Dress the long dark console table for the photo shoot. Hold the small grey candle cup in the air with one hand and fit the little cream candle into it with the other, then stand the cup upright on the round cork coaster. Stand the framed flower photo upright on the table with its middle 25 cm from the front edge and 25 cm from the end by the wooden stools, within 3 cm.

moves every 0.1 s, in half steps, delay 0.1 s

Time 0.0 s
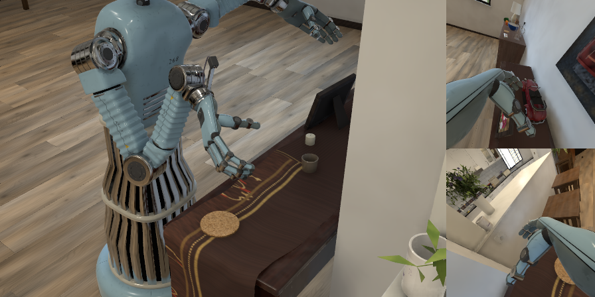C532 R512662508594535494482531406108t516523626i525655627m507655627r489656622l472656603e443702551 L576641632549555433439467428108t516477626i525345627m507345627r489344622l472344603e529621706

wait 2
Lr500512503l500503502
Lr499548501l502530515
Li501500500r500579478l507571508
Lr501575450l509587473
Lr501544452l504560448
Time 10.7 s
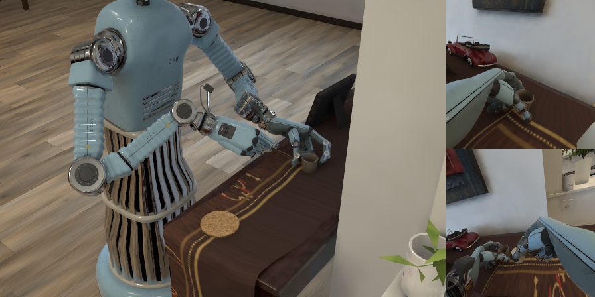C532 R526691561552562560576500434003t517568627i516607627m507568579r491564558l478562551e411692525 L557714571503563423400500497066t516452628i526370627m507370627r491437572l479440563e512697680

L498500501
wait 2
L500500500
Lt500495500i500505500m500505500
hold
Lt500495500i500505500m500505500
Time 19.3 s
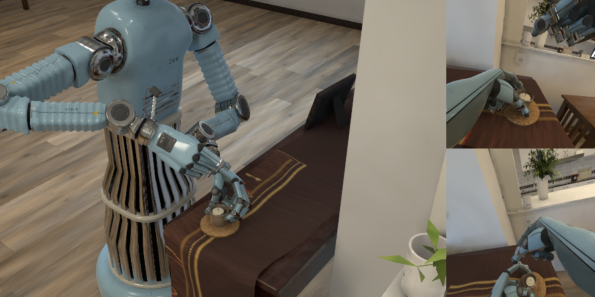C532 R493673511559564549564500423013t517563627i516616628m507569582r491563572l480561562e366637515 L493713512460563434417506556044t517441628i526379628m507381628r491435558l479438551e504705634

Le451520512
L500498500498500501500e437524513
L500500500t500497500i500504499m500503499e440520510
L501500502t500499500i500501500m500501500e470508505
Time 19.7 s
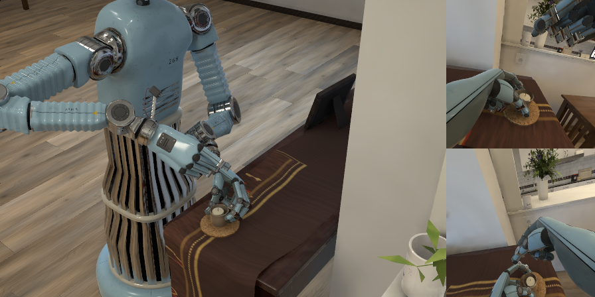C532 R493673511559564549564500423013t517563627i516616628m507569582r491563572l480561562e366637515 L493713512460563434417506556044t517441628i526379628m507381628r491435558l479438551e496708635

L501500504t500501500i500499500m500499500e501500502
L501500504t500503500i500497500m500496500
L501500504t500506500i500495500m500494500r500500501l500500501
Lt500520499i500482499m500481499r500499504l501502504
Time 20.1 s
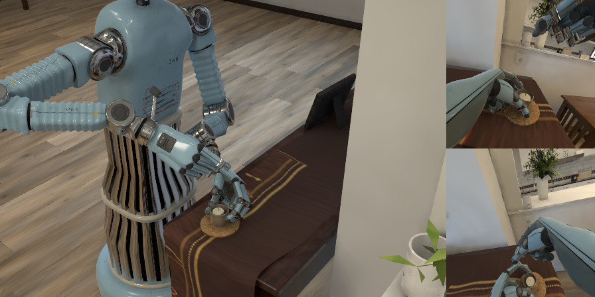C532 R493673511559564549564500423013t517563627i516616628m507569582r491563572l480561562e366637515 L493713513460563433417506556048t517442628i526377628m507379628r491435558l479438551e493709636

L505498507t500522499i500480500m500480500r500500506l501501507
L512494519t499516499i500486500r500504507l501501504
L520488535i500496500m500495500r500502507l501500502
L531480553r499499504l501500502
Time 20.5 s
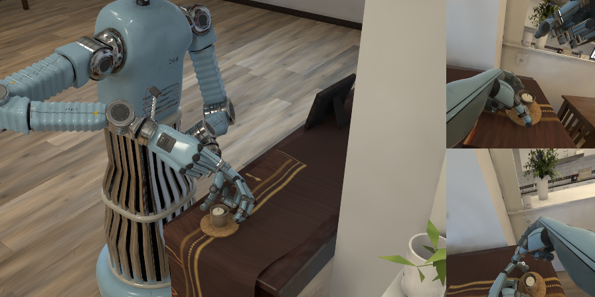C532 R493673511559564549564500423013t517563627i516616628m507569582r491563572l480561562e366637515 L494712515460563433417506556089t517463627i526357628m507358628r491436564l479439557e494709638

L543476563r499498504
L554474569503502501500r500500503l500500502
L561470571505504502500r500500502l501500502
L566468571506504504500r500500502l501500502
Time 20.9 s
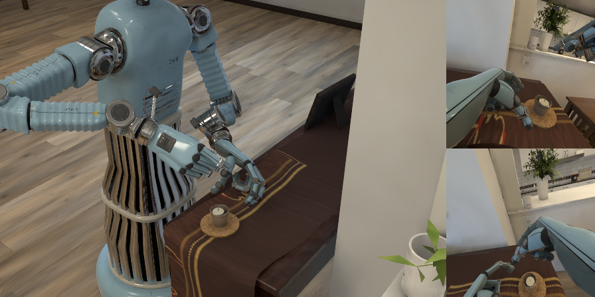C532 R493673511559564549564500423013t517563627i516616628m507569582r491563572l480561562e366637515 L503708528459563434417505556090t516465627i526358628m507358628r490437569l479439559e501708650

L570468572506504504500l501500502
L572468571506504504500l501500502e573450573
L572466571506504504500e571438576
L572466571505504502500e564430578
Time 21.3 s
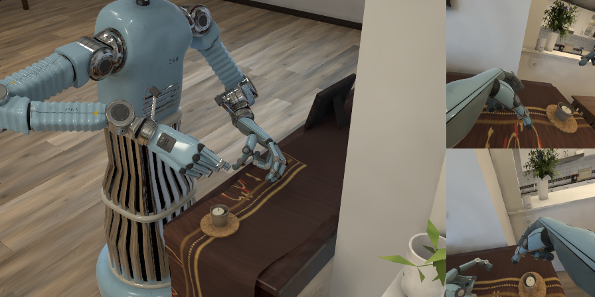C532 R493673511559564549564500423013t517563627i516616628m507569582r491563572l480561562e366637515 L518701544455565438419500559090t516465627i526358628m507358628r491437571l479439562e515700665

L570468572505504502500e556422581
L570470572506504504500
L570470572506504504500
L568468573505504502500
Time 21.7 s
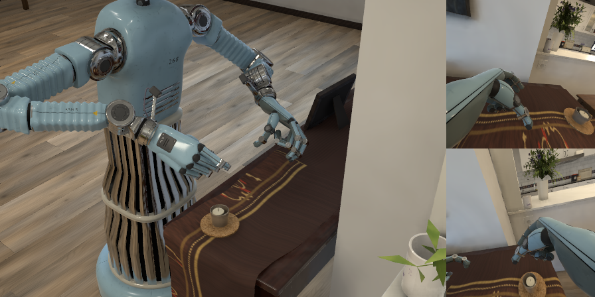C532 R493673511559564549564500423013t517563627i516616628m507569582r491563572l480561562e366637515 L533694560452566442421496561090t516465627i526358628m507358628r491437572l479439562e527683683

L566470573506504504500
L565472576506504504500
L565474576506504504500
L560476574506504504500e499346543
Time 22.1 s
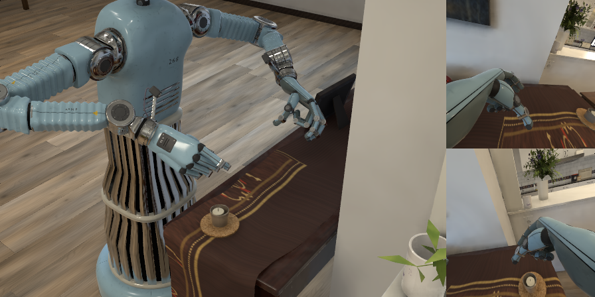C532 R493673511559564549564500423013t517563627i516616628m507569582r491563572l480561562e366637515 L548688576448567447423491563090t516465627i526358628m507358628r491437572l479439562e532658700

L557478571505504502500e492362529
Re502500499 L559478572505502502500e479420525
L560478574506502504500e473490530
L558480579506504504500
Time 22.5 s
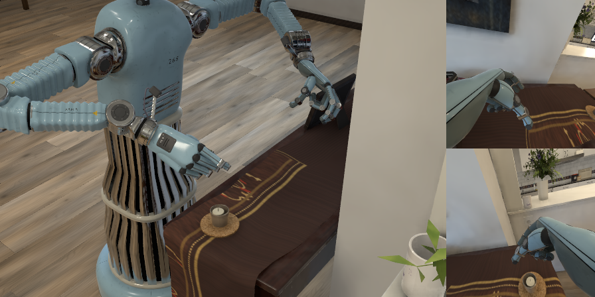C532 R493673511559564549564500423013t517563627i516616628m507569582r491563572l480561562e366637515 L561683592446568451425487565090t516465627i526358628m507358628r491437572l479439562e529632708

L555480584506506504500
L553484585506506504500
L553484585506504504500
L554486586506504504500
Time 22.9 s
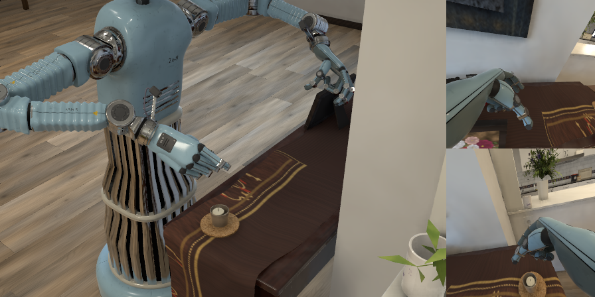C532 R493673511559564549564500423013t517563627i516616628m507569582r491563572l480561562e366637515 L574678610443569455427483566090t516465627i526358628m507358628r491437572l479439562e523639713

L554486586507506506500
L556486586507506506500e515498488
L554486586506504504500e518488487
L549486580506504504500
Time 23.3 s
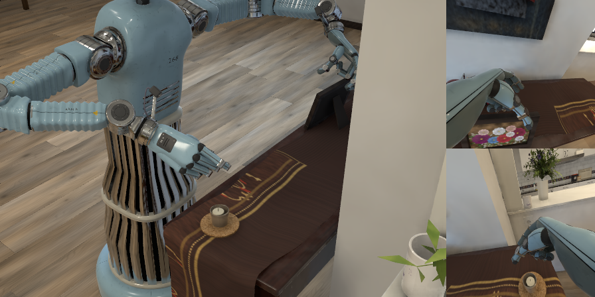C532 R493673511559564549564500423013t517563627i516616628m507569582r491563572l480561562e366637515 L586674629440569460430478568090t516465627i526358628m507358628r491437572l479439562e524641712

L545488573506504504500
L538492561506504504500
L530496551506504504500
L523498538
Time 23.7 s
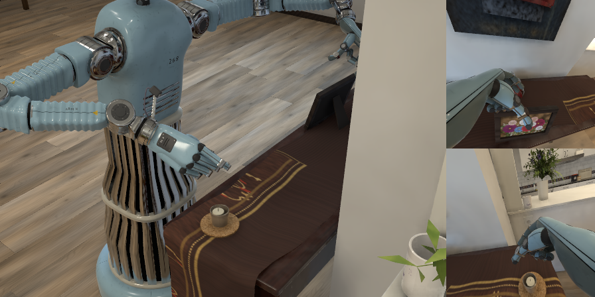C532 R493673512559564549564500423013t517563627i516616628m507569582r491563572l480561562e366637515 L596671645437569463432474568090t516465627i526358628m507358628r491437572l479439562e529638708

L517498528503502503500
L508500516
hold
hold
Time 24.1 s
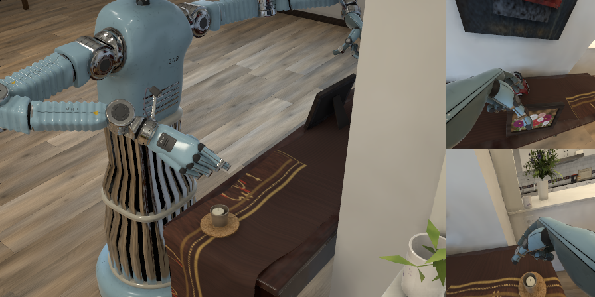C532 R493673511559564549564500423013t517563627i516616628m507569582r491563572l480561562e366637515 L600670652436568465433472569090t516465627i526358628m507358628r491437572l479439562e533638704

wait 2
Li500499500
Lt500504501i499495500m500497500r499499508l501501504
Lt500508501i499491500m499493500r498485534l503500523
Lt500512500i499489500m499489500r495447552l498471551
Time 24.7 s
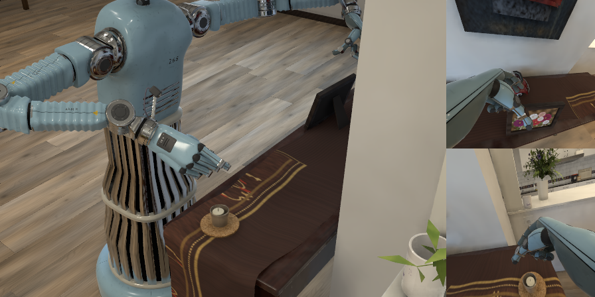C532 R493673511559564549564500423013t517563627i516616628m507569582r491563572l480561562e366637515 L600671652436568466433472569094t516466628i526355628m507356628r490437577l480440565e533638704

Lt500510499m499490500r497419542l492427547
Lt500506498r499426516l488411518
Li500499500r502464500l494440495
Lr502482495l500471485
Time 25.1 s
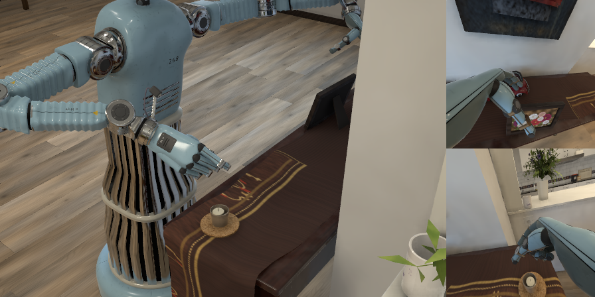C532 R493673511559564549564500423013t517563627i516616628m507569582r491563572l480561562e366637515 L600671652436568466433472569108t516477627i525345628m506345628r487355626l471362615e533638704

Ll502489491
Ll501493494
hold
Lr500499500
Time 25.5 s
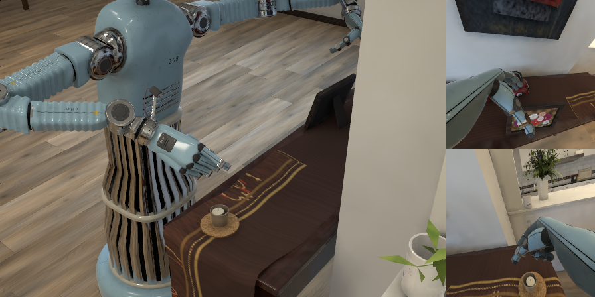C532 R493673511559564549564500423013t517563627i516616628m507569582r491563572l480561562e366637515 L600671652436568466433472569108t516477626i525345628m506345628r489345622l473346605e533638704

hold
hold
L500506494t500494501i500509500m500509500r500510500l500506503
L499512485502500499500t500491503i500512500m500512500r500512500l500511502
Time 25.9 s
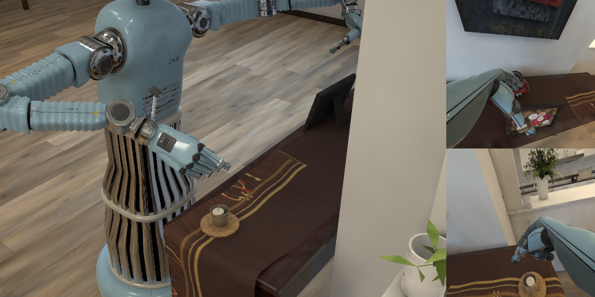C532 R493673511559564549564500423013t517563627i516616628m507569582r491563572l480561562e366637515 L600671652436568466433472569108t516476626i525345628m506345628r489344622l473345604e533638704

L499520479t500488500i500511499m500511499r500512500l500512501
L498524477i500511499m500511499r500512500l499508497
L496522478t500489499i500512500m500512500r500512500l499508498
L493522481i500513500m500512500r500512500l500511499
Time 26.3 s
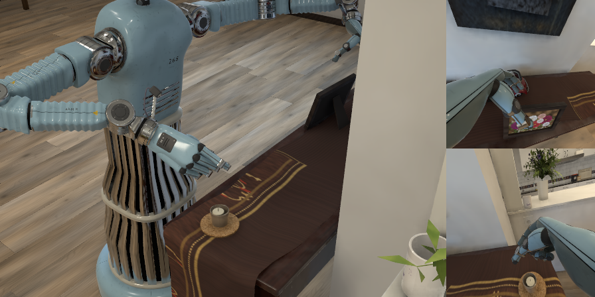C532 R493673511559564549564500423013t517563627i516616628m507569582r491563572l480561562e366637515 L600675647436569466433471569086t516464627i525361627m506361627r489361622l473360606e533640704

L488522485i500513500m500512500r500512500l500512500
L485520489t500495498i500512500m500512500r500512500l500511500
L483518489499500498500t500494499i500512500m500512500r500512500l500512500e487498516
L481518490t500489500i500505500m500511500r500510500l500505500e485496516
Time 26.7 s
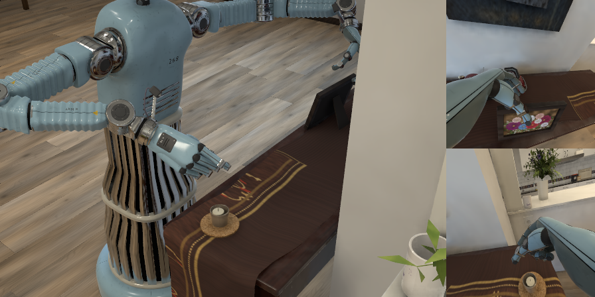C532 R493673511559564549564500423013t517563627i516616628m507569582r491563572l480561562e366637515 L597680644436569466433471569064t516457628i525378627m506376627r489377622l472374606e531643705

L481518490t500488500i500505500m500505500r500505500l500505500e488502513
L481516490500500500500t500488499i500504500m500504500r500503500l500503500e487506511
L482518492t500488499e490512508
L485514493t500499500m500502500e490508508
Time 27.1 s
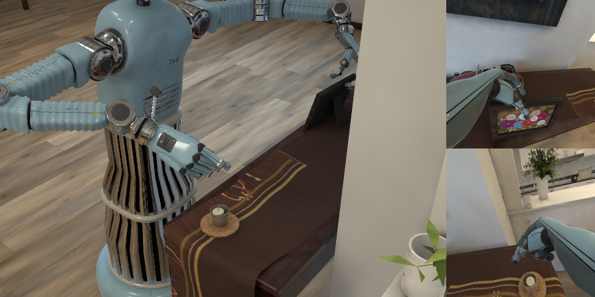C532 R493673512559564549564500423013t517563627i516616628m507569582r491563572l480561562e366636515 L593684642436569466433472569041t516442627i525385627m506385627r489384622l472382606e528643708

L487514494t500496499
L490510495t500498500i500502500
L495504498i500500501
Lt500499500i500500501
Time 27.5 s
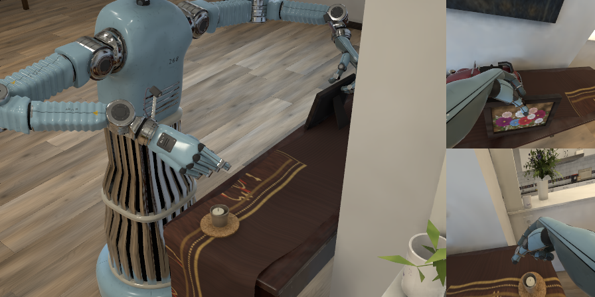C532 R493673511559564549564500423013t517563627i516616628m507569582r491563572l480561562e366637515 L591687641436569466433471569034t516437627i525386627m506386627r489385622l472382606e527644710

Li500499500
L500500500
Lt500496499i500505499m501505500r500505500l500505500
Li500505500
Lt500495500i500505500m500505500r500505500l500505500
Lt500495501i500505500m500505500r500505500l500505500
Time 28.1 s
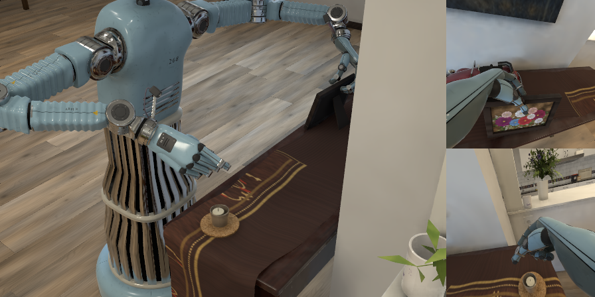C532 R493673511559564549564500423013t517563627i516616628m507569582r491563572l480561562e366637515 L591687641436569466433472569028t516433626i525389627m507389627r489388622l472386606e526644710

Lt500496500i500505500m500505500r500505500l500505500
Lt500496499i500505500m500505500r500505500l500505500
Lt500497499i500505500m500505500r500505500l500505500
Lt500499501i500501500m499500500r500506500l500505500
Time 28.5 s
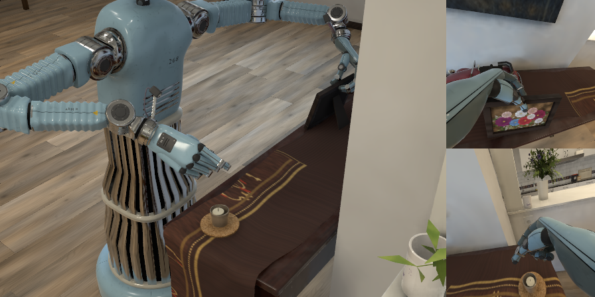C532 R493673511559564549564500423013t517563627i516616628m507569582r491563572l480561562e366637515 L591687641436569466433472569017t516429627i525395627m507395627r489394622l472392606e526644710

Lt500497499i499503499m500501499
Lt500491497i499507498m500503499r500502500
L499496498t501488497i499508498m500504499r500502499
L499480496i499511498m500507499r500503499l500503500
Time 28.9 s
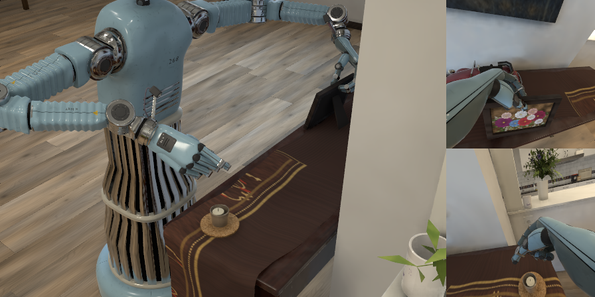C532 R493673511559564549564500423013t517563627i516616628m507569582r491563572l480561562e366637515 L591687641436569466433472569013t516426627i524397627m506397627r489398622l472397606e526645710

L496466491t501488494i499510498l500505500
L487468466r500502500
L477478440t502485492i499510498r500502500
L471488423500498500500t502484492i499511497m499506498r500502500
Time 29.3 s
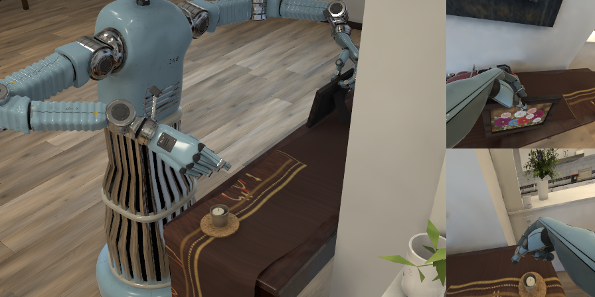C532 R493673512559564549564500423013t517563627i516616628m507569582r491563572l480561562e366637515 L590682637436569466433472569010t516426627i525399627m507399627r489399622l472401606e527642710

L468494416e510484492
L467496412500498500500r500503500e513484489
L467498412500496500500m500505499e516486485
L466500410e520492480
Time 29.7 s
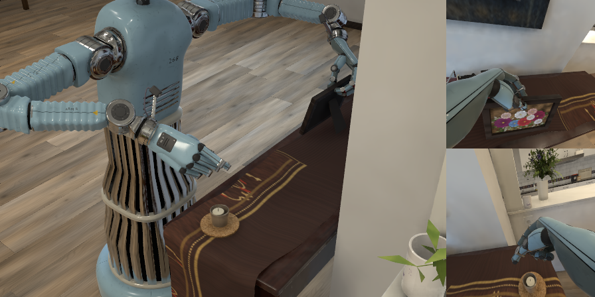C532 R493673511559564549564500423013t517563627i516616628m507569582r491563572l480561562e366637515 L583681619437570466432471568010t516426626i526399627m506399627r489400622l472401606e529639708

L467498412e523492476
L467498412498498501500
L469498411498496501500
L469496411
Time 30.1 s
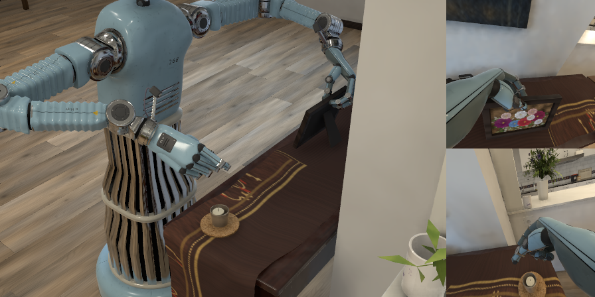C532 R493673511559564549564500423013t517563627i516616628m507569582r491563572l480561562e366637515 L576681600437569465432471567010t516426626i526399627m506399627r489400622l472401606e534638702

L467498412499496498500
L468498409
L468498409
L468498409500498500500
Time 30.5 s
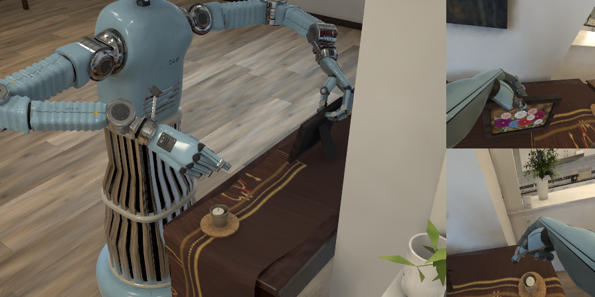C532 R493673511559564549564500423013t517563627i516616628m507569582r491563572l480561562e366636515 L569681581438569464430471565010t516426626i526399627m506399627r489400622l472401606e541642692

L467498412498496501500
L467498412
L467498412500498500500
L467496412500498500500
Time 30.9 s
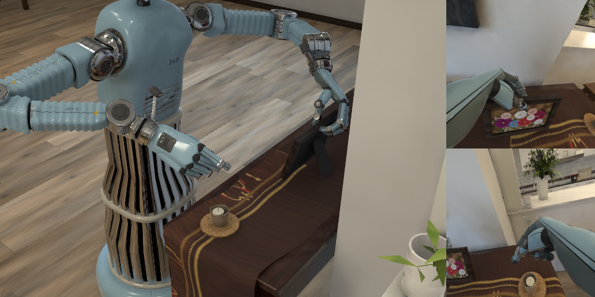C532 R493673511559564549564500423013t517563627i516616628m507569582r491563572l480561562e366636515 L562681561438569463429471564010t516426626i526399627m506399627r489400622l472401606e548650677

L467498412500496500500
L467498414
L467498414
L470498420497498499500
